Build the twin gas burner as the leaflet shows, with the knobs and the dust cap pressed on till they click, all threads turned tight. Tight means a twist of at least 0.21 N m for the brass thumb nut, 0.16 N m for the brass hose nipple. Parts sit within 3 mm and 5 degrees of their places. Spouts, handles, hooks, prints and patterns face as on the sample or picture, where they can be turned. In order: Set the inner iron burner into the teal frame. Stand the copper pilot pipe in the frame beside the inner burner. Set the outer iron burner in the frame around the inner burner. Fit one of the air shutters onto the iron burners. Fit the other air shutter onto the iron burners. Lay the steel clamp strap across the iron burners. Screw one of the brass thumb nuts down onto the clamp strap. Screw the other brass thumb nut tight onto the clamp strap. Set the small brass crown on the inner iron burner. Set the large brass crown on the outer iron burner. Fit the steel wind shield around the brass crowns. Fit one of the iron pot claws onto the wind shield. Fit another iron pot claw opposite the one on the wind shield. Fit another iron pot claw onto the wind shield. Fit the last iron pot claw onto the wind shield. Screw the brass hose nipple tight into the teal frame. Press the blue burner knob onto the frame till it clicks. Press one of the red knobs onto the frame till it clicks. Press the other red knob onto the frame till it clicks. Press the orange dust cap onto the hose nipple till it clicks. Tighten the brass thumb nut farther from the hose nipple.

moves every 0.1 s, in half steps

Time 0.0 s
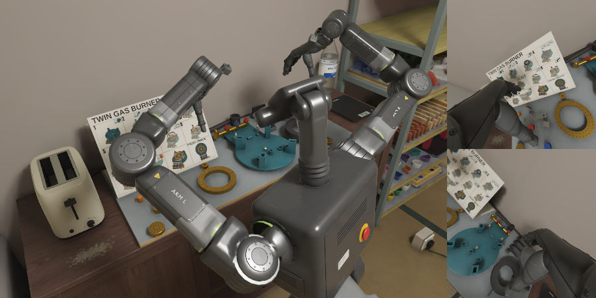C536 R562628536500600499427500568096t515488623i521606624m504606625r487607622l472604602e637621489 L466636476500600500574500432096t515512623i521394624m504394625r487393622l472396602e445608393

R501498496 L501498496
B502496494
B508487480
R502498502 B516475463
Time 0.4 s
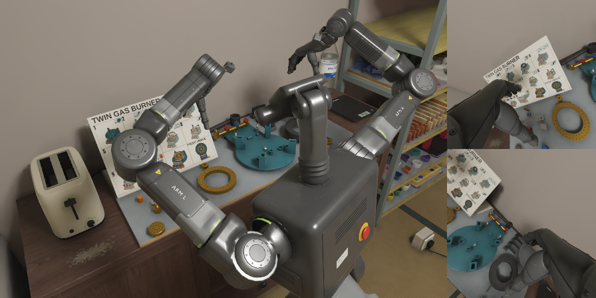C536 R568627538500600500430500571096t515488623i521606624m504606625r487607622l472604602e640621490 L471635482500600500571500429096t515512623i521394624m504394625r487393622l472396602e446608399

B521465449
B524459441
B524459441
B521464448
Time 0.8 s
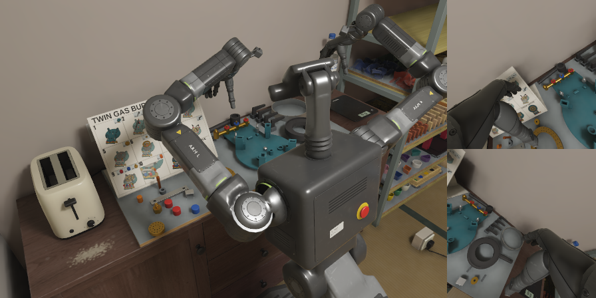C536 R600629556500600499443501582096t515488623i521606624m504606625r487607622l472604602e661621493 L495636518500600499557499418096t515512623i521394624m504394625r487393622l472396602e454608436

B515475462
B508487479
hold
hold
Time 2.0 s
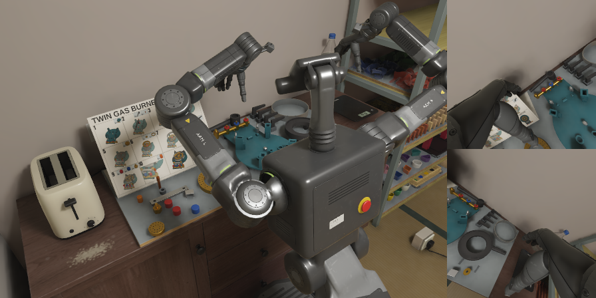C536 R610628557500600499447500585096t515488623i521606624m504606625r487607622l472604602e671621492 L502636525500600500553500415096t515512623i521394624m504394625r487393622l472396602e460608450

hold
hold
R501500496500502502500
R503504496
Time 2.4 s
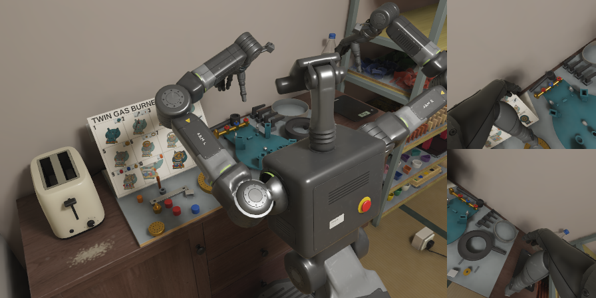C536 R610628558499600499448500586096t515488623i521606624m504606625r487607622l472604602e671621492 L502636525500600500553500415096t515512623i521394624m504394625r487393622l472396602e460608450

R505510497497504504500e506514499
R504514499495506505500e507514497
R504516499495506507500e509522497
R504522499495506507500e508526499
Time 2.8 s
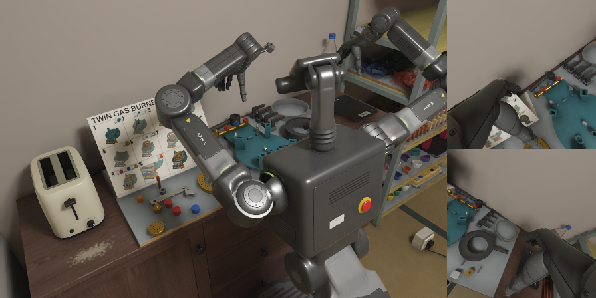C536 R611632558495600496451501587096t515488623i521606624m504606625r487607622l472604602e672625492 L502636525500600500553500415096t515512623i521394624m504394625r487393622l472396602e460608450

R502524498494508509500e508530501
R498528498494508511500e508532501
R492530499492508511500e505536509
R486532498492506511500e502536511
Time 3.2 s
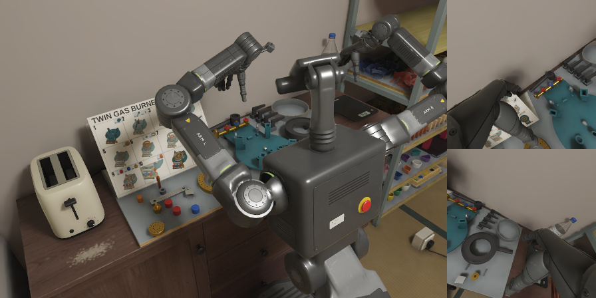C536 R610638558487599491456502590096t515488623i521606624m504606625r487607622l472604602e673631493 L503636525500600500553500415096t515512623i521394624m504394625r487393622l472396602e460608450

R480534499490506510500e499538516
R474534497490504510500e500538514
R466534496490504510500e495536519
R456534494492502511500e492536525
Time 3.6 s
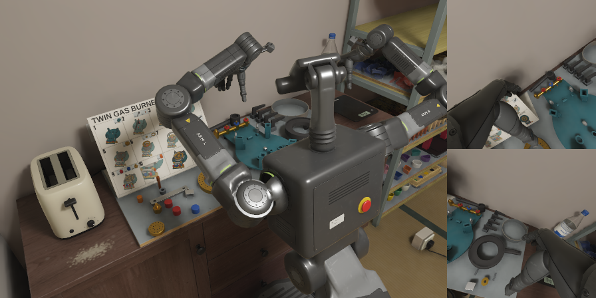C536 R604646557479597485459505591096t515488623i521606624m504606625r487607622l472604602e673639496 L502636525500600500553500415096t515512623i521394624m504394625r487393622l472396602e460608450

R448530495492500509500e487534528
R441524492493498507500
R435524489491498507500
R431518486493496505500e476514534 Le502500500
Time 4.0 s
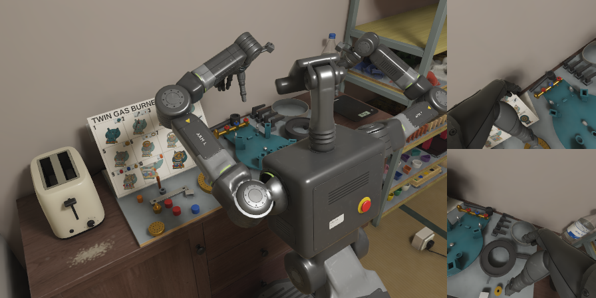C536 R592652556474594479457509590096t515488623i521606624m504606625r487607622l472604602e669645503 L502636525500600500553500415096t515512623i521394624m504394625r487393622l472396602e460608450

R428512481495494503500e476504534 Le502500500
R427506479498494500500e473494536
R427506477500496498500e469494537
R429502475501496496500e470486533 Le504498501
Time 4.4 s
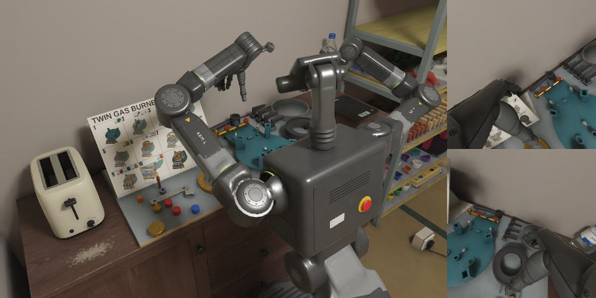C536 R577654552475594477454510588096t515488623i521606624m504606625r487607622l472604602e663645511 L502636525500600500553500415096t515512623i521394624m504394625r487393622l472396602e460608450

R434502472503496494500e468478533
R440496471503496492500e470470529
R446496472506496491500e470464523 Le504496501
R452496473508498491500e472462520 Le502500500
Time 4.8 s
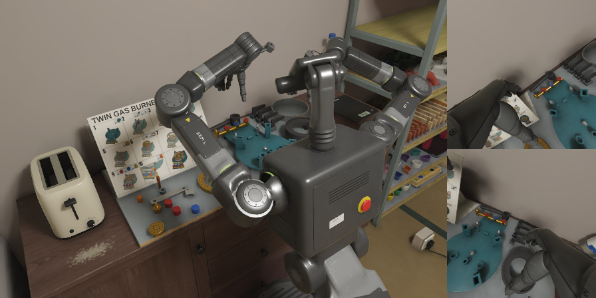C536 R565654547482596479452510587096t515488623i521606624m504606625r487607622l472604602e656639517 L502636525500600500553500415096t515512623i521394624m504394625r487393622l472396602e460607450

R458496474508500489500e473460516
R466494476510502490500e478458510
R475494479510502490500e481452503
R481494482510504490500e484456501
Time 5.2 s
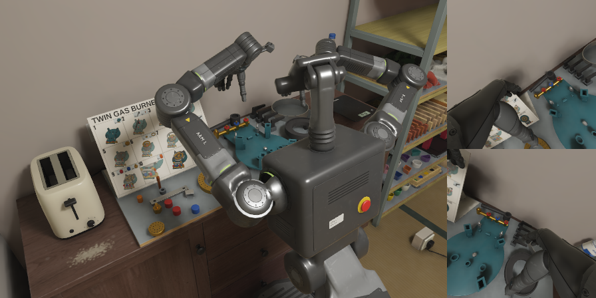C536 R559654543489598485454508588096t515488623i521606624m504606625r487607622l472604602e651630519 L502636525500600500553500415096t515512623i521394624m504394625r487393622l472396602e460607450

R486494485510504490500e482456499
R490494488512504490500e487458496
R493494491512506492500e489460492
R497494491510506492500e491464492
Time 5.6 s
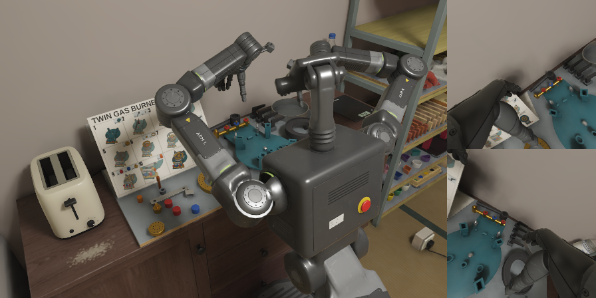C536 R557653541495600493458504591096t515488623i521606624m504606625r487607622l472604602e648621518 L502636525500600500553500415096t515512623i521394624m504394625r487393622l472396602e460607450

R501494494507506493500e493470491
R501494496507506493500
R503496496507504495500e495478491
R503494496507504497500
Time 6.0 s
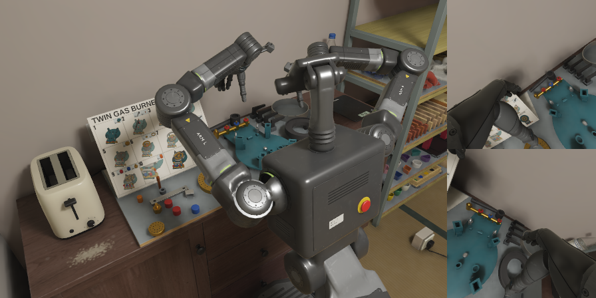C536 R558652541499600499461501592096t515488623i521606624m504606625r487607622l472604602e647616517 L502636525500600500553500415096t515512623i521394624m504394625r487393622l472396602e460608450

hold
R501498496502502498500
hold
hold
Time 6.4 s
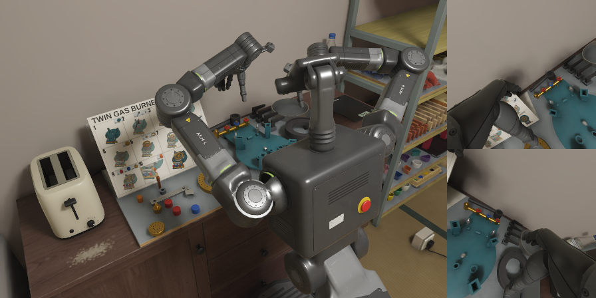C536 R558652541500600500463500593096t515488623i521606624m504606625r487607622l472604602e647615516 L502636525500600500553500415096t515512623i521394624m504394625r487393622l472396602e460607450

hold
hold
hold
R499496496
R499494496
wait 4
Ri501500500r500495501
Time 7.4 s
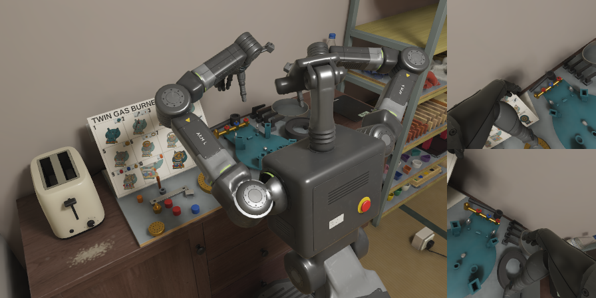C536 R558652541500600500463500593096t515488623i521606624m504606625r487607622l472604602e646615516 L502636525500600500553500415096t515512623i521394624m504394625r487393622l472396602e460607450

Rm501500500r500472499l501485506
Ri502500500m502500500r501441477l505454502
Rr502443452l507438477
Rr504470449l505456453
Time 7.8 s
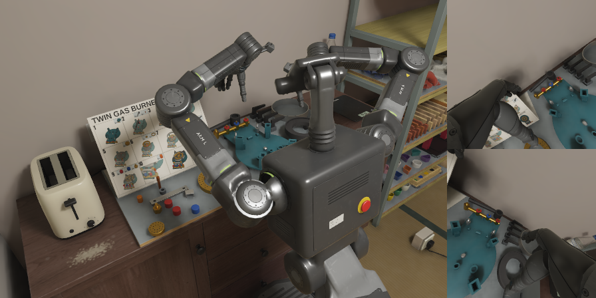C536 R558652541500600500463500593096t515488623i523605624m506606625r489546597l476555602e646615516 L502636525500600500553500415096t515512623i521394624m504394625r487393622l472396602e460607450

Rl502485461
Rl501500480
hold
R494500501500496500500t500504501i500493501m500496500r500500499l501500497 L495498491t500496501i500504501m500504500r500505500l500503502
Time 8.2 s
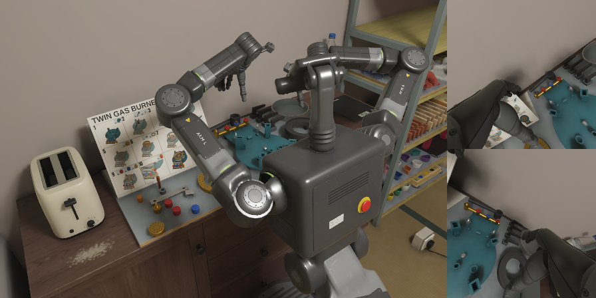C536 R558652541500600500463500593096t515488623i523606624m506606625r490540567l479539561e646615516 L502636525500600500553500415096t515512623i521394624m504394625r487393622l472396602e460607450

R480506513500486500500t500510501i500487501m500490500e493498505 L483502481500502500500t500490501i500510501m500510500r500510500l500507504
R460516530502472500500t500511501i501486500m500488500e484500511 L468506464500504500500t500489501i500512501m500512500r500512500l500509504
R437526548504456499500t500513500i501490500m500488500 L449510444500508500500t500488500i500512500m500512500r500512500l501510504
R423534560506446499500t500505500i500495500m500495500 L435512428500510500500t500488500i500511500m500512500r500512500l501508503
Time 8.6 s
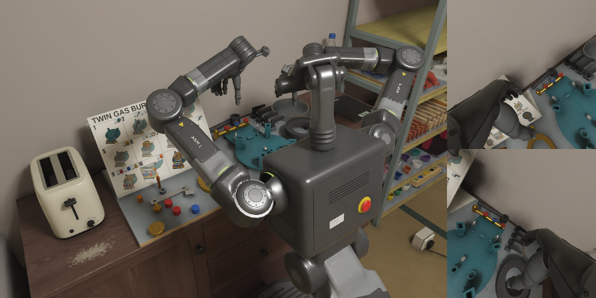C536 R551655547500600501446499584075t515501624i524589625m506593625r490540566l479539560e643615519 L497637518500600500550500414077t515499624i521408626m504407625r488407622l472406607e453609444

R416536564506442501500t500505500m500495500 L429512421500512500500t500488500i500511500m500512500r500512500l500509502
R415536566506440501500t500509500i500495500m500496500 L431512421500512500500t500488500i500511500m500512500r500512500l500512501
R417536567506440501500t500501500i500499500m500499500e432520539 L433512421500510500500t500494500i500506500m500507500r500507500l500508500
R417536569506440499500t499500500i500501500m501499500 L433512421500510500500t500490499i500505499m500502499r500505500l500505500
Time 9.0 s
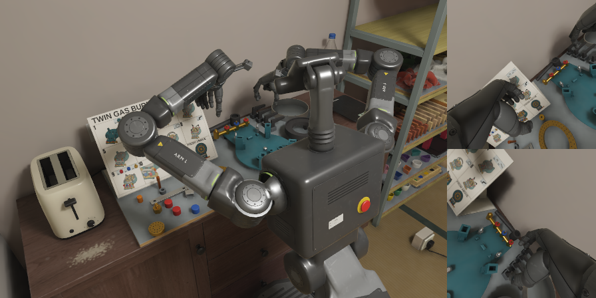C536 R533664561500600504416498554063t515508624i524585625m506588625r490540566l479539560e630619527 L482640502500600501544501410049t515485624i521422626m504421625r488421622l473419609e438616427

R415538568506440499500t500498500 L429514419498510500500t500501500i500502500m500501500r500501500l500501500
R413538568506440499500m500499500 L429514421498512500500t500498500i500503500m500504500r500503500l500503500
R417536567506442499500 L430514423498510500500t501485498i500508499m500505500e469538401
R424536562507446497500 L437512428500510500500t500497500i500502500m500502500e475536398
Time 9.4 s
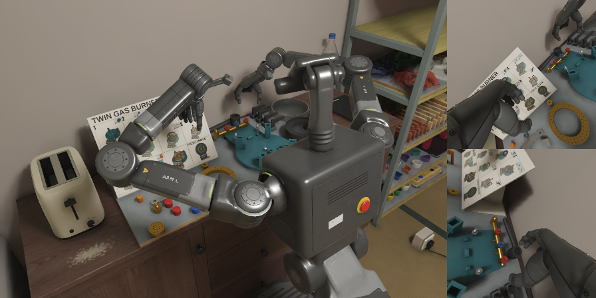C536 R516672576499600507401498515066t515506624i524587625m506588625r490540566l479539560e609628535 L468644486500600500536500407038t515479624i521427625m504425625r488424622l473422609e429625407

R438536550506456499500 L448510438500508500500m500501500
R448534540504464499500 L456508448500508500500
R459538536504470499500 L460508452498506500500
R474540524504478499500 L464504459500506500500
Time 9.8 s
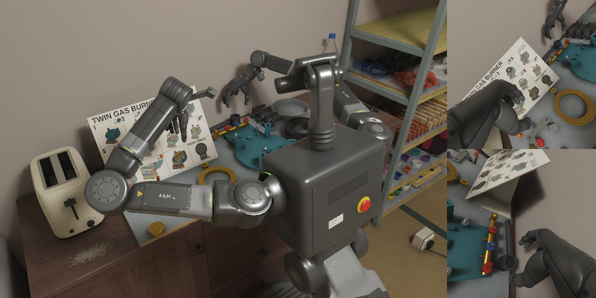C536 R504679585499600509401500487066t515506624i524587625m506588625r490540566l479539560e585637535 L457646475500600500531500405039t515480624i521426625m504426625r488425622l473423609e427631390

R490542512502488500500 L471504467
R499528504 L485500479
L499498492
hold
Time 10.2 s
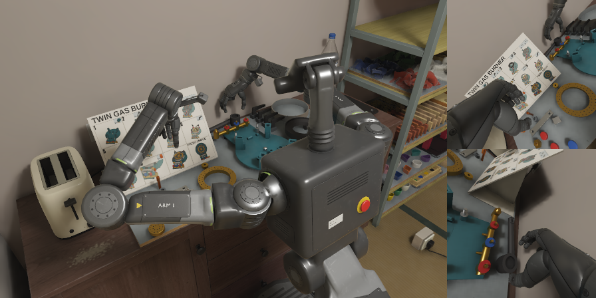C536 R502686586498600510402500481066t515506624i524587625m506588625r490540566l479539560e579641534 L453647470500600501530501404039t515480624i521426625m504426625r488425622l473423609e428634384

hold
hold
hold
hold
R506496501 L504496499
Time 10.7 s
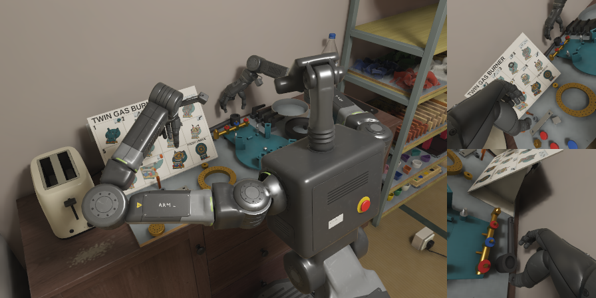C536 R502686586498599510402500482066t515506624i524587625m506588625r490540566l479539560e579641534 L453647470500600500530500405039t515480624i521426625m504426625r488425622l473423609e427634384

hold
L504496499
R504498499
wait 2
R502514498
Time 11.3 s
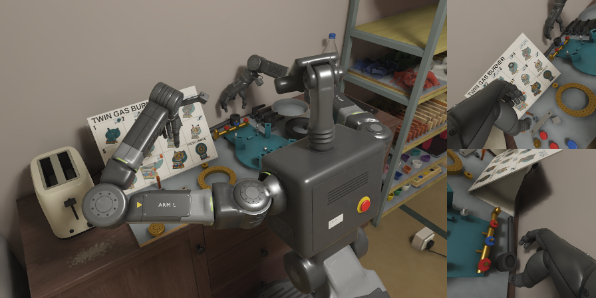C536 R502685587498599510402500482066t515506624i524587625m506588625r490540566l479539560e580641534 L454647470500600500530500405039t515480624i521426625m504426625r488425622l473423609e427634384

R504532501
R504544501
R504544501t500503500i500497500m500497500
R502538498502500500500t500505500i500495500m500495500
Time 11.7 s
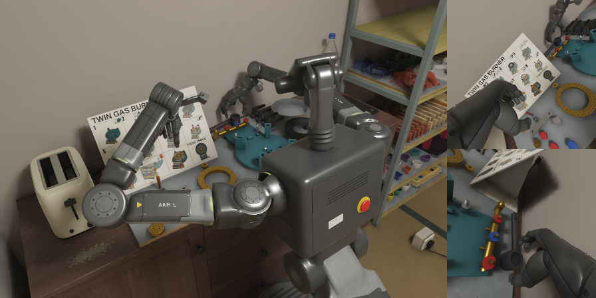C536 R503694587498600510402500482065t515507624i524586625m506587625r490540566l479539560e580645534 L454647470500600500530500405039t515480624i521426625m504426625r488425622l473423609e427634384

R502532498i500495500m500495500
R502518498t500504500i500495500m500495500
Rt500504500i500495500m500495500
Rt500504500i500495500m500495500
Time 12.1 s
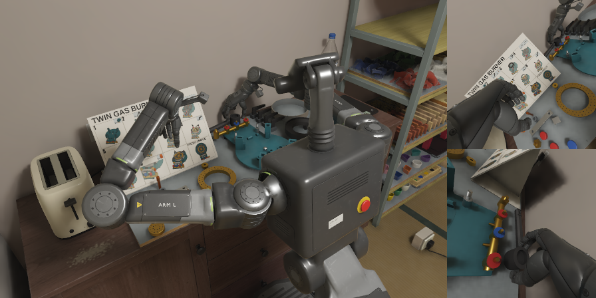C536 R503698587498599510402500482052t515512624i524580625m506580625r490540566l479539560e580648534 L454647470500600500530500405039t515480624i521426625m504426625r488425622l473423609e427634384

Rt500504500i500495500m500495500
Rt500504500i500495500m500495500
Rt500504500i500499500m500495500
Rt499500500i500501500m500495500
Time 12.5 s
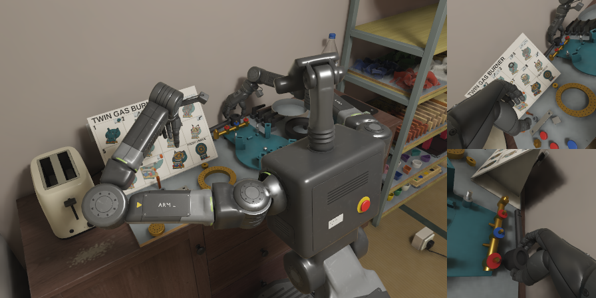C536 R503698587498599511402500482044t515516625i524576626m506574626r490540566l479539560e580648534 L454647470500600500530500405039t515480624i521426625m504426625r488425622l473423609e427634384

Rt500508499i500495499m500497499
Rt502525494i499487497m500490496r500500497l500500498
Rt504539487i498481495m500483493
Rt504541485i498480495m499481493r500500497l501500497
R502494498t504542485i497478495m499479493r500500497
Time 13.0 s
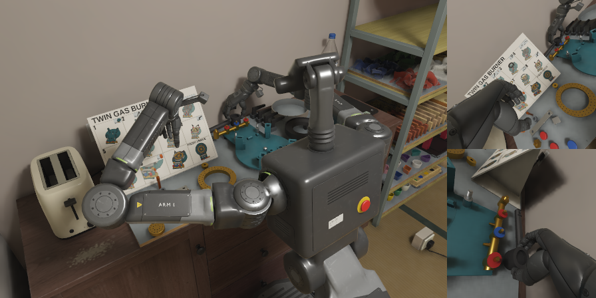C536 R503698587498599510402500482039t515519624i524574625m506573625r490540563l479539557e580648534 L454647470500600500530500405039t515480624i521426625m504426625r488425622l473423609e427634384

R500486498t504541485r500500497l501501497e498488502
R500476498i497478494r500500497e498482502
R502464498r500500497l500500498
R502456498m500479492l500500498
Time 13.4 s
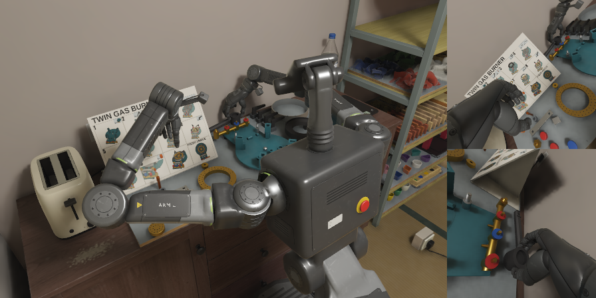C536 R503695587499599510402500481039t515519624i524574626m505573626r490540559l479540554e581645535 L454647470500600500530500405039t515480624i521426625m504426625r488425622l473423609e427634385

R505460497r500501497l500500498
R503462496
R502472498l500501499
hold
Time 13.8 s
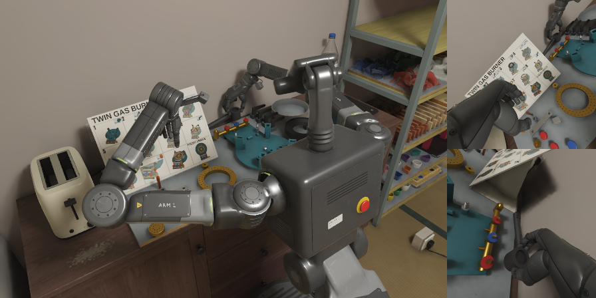C536 R503689587499599511402501482039t515519624i524574626m506573626r491541557l479540552e580642534 L454647470500600500530500405039t515480624i521426625m504426625r488425622l473423609e427634384

Rr499501499l500501499
hold
R503492496499500504500
hold
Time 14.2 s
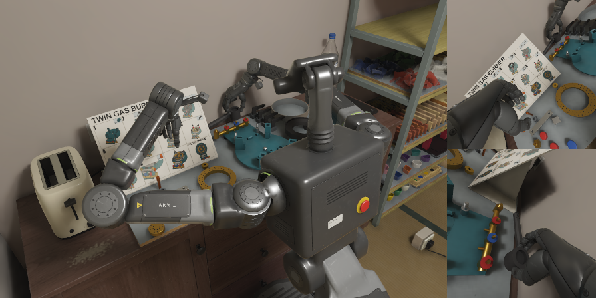C536 R503689587499599511402501482039t515519624i524574626m506573626r490542556l478541551e580642534 L454647470500600500530500405039t515480624i521426625m504426625r488425622l473423609e427634384

R503494496
hold
R503484496
R503464496
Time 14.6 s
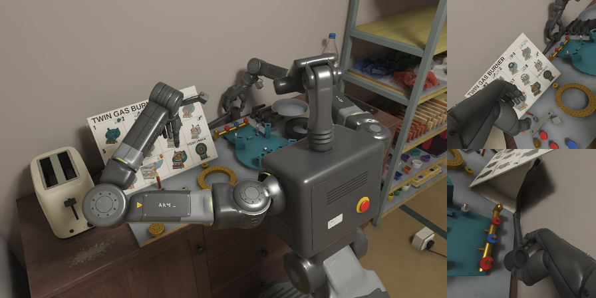C536 R503688587499599511402501482039t515519624i524574626m506573626r490542556l478541551e581642535 L454647470500600500530500405039t515480624i521426625m504426625r488425622l473423609e427634384

R508442489497508504500
R515428472497520504500
R524428457497532506500e588446507
R528448442499542506500
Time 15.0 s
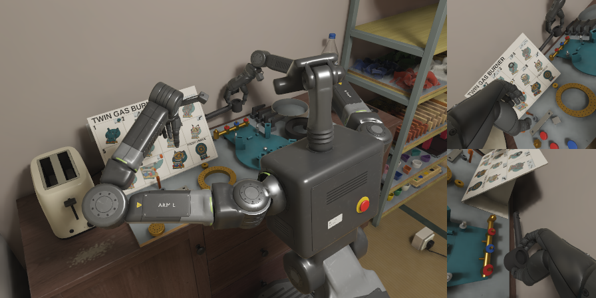C536 R506675581499599510400499498039t515519624i524574625m506573626r490542556l478541551e591634536 L454647470500600500530500405039t515480624i521426625m504426625r488425622l473423609e427634384

R532470434497550506500
R533488429495552507500
R531492426495554507500
R531496426497554508500e547440476
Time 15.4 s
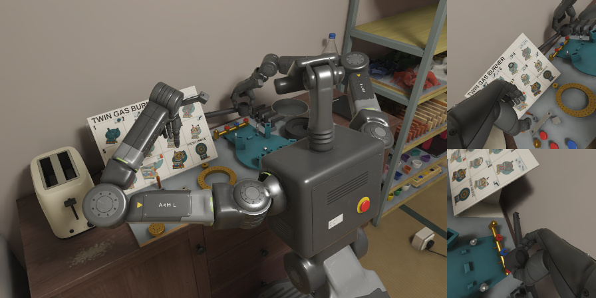C536 R512674567500600509406497535039t515519624i524574626m506573626r490542556l478541551e609623533 L454647470500600500530500405039t515480624i521426625m504426625r488425622l473423609e427634384

R531494426497554508500
R533492427497554506500
R533492427497556506500
R532492431497556506500
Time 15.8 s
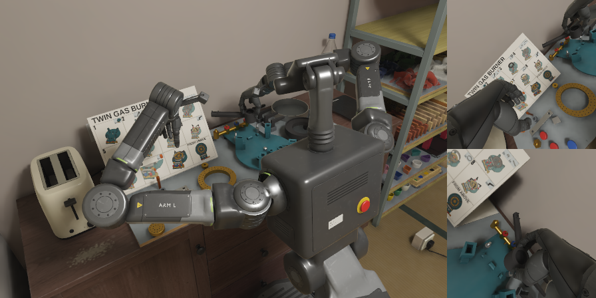C536 R519674553500600508427495568039t515519624i524574626m506573626r490542556l478541551e615612528 L454647470500600500530500405039t515480624i521426625m504426625r488425622l473423609e427634385

R532494431497554506500e493462481
R532494431497554504500
R532494431499556504500
R534496431499556504500
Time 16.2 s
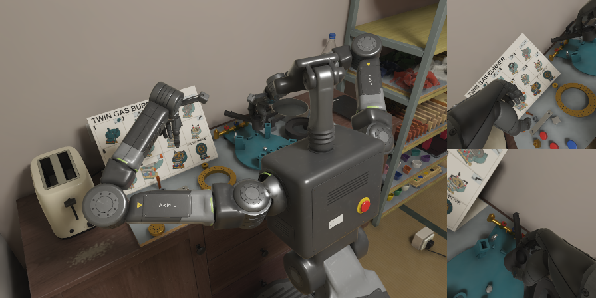C536 R526674538500600506458494590039t515519624i524574626m506573626r490542556l478541551e613605525 L454647470500600500530500405039t515480624i521426625m504426625r488425622l473423609e427634385

R534504433499554504500e456468482
R531526438500550502500
R525544450500542502500
R516550468500526502500
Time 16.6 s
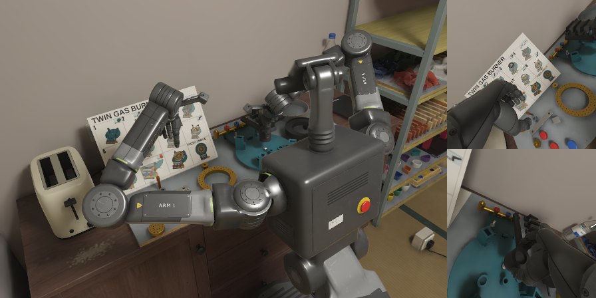C536 R531681527500600505489495599039t515519624i524574626m506573626r490542556l478541551e603601523 L454647470500600500530500405039t515480624i521426625m504426625r488425622l473423609e427634385

R506538487
R503520496
hold
hold
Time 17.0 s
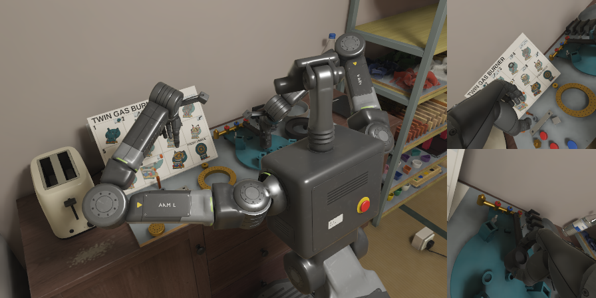C536 R531686526500600505491495599039t515519624i524574626m506573626r490542556l478541551e599603524 L454647470500600500530500405039t515480624i521426625m504426625r488425622l473423609e427634385

hold
R504502503504500503500
R504512503505500507500t506541485i497477494m500478491r500501500l500501500
R504520501e491506503
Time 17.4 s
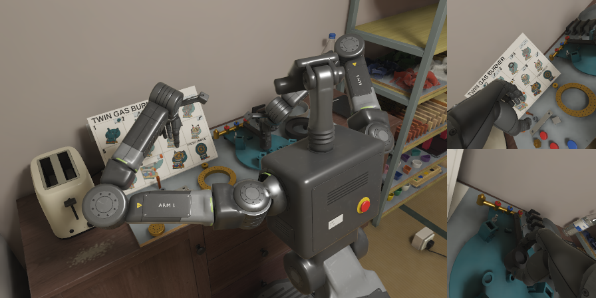C536 R532688527498600506491494599039t516519624i524574626m506573626r490542556l478542551e600604525 L454647470500600500530500405039t515480624i521426625m504426625r488425622l473423609e427634385

R504518501e487508502
R502516498504500501500e487510506
R502514498e489510506
R502506498e493506503
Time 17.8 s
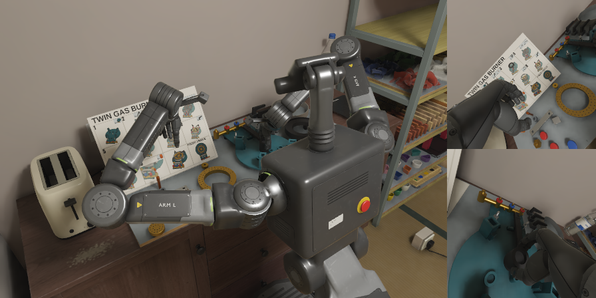C536 R532693527498600507491493599039t516519624i524574626m506573626r490543556l478542551e597606526 L454647470500600500530500405039t515480624i521426625m504426625r488425622l473423609e427634384

Re498502500
hold
hold
hold
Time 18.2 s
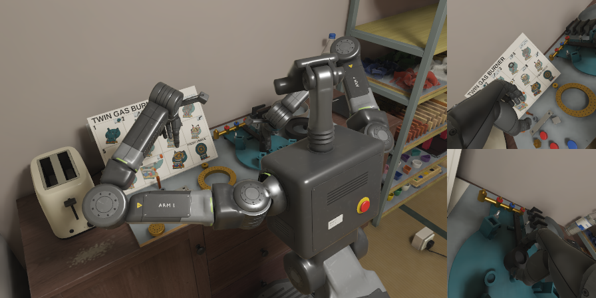C536 R532693527498600507491493599039t516519624i524574626m506573626r490543556l478542551e597607526 L454647470500600500530500405039t515480624i521426625m504426625r488425622l473423609e427634385

R502498498500502500500t502522495i499488497m500489496
Rt499500500i500499500m500499500
Rt500499500i500501500m500501500
R502498498502502500500t500499500i499502500m500501500
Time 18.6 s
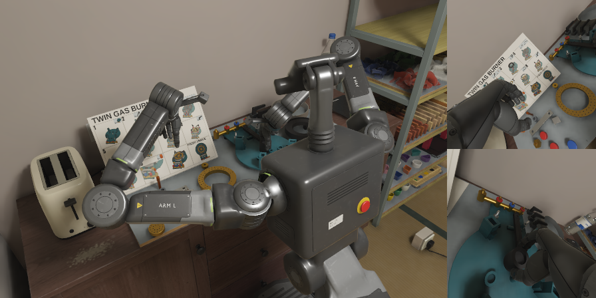C536 R532693527498600506492494599044t516516624i524575626m506575626r490543556l478542551e597607526 L454647470500600500530500405039t515480624i521426625m504426625r488425622l473423609e427634385

Rt500499500i499502500m500502500
R502496500t500498500i500502500m500502500
R504484501t500493499i500507499m500507499r500499502l501498502
R504472501m500508499r500498506l500499503
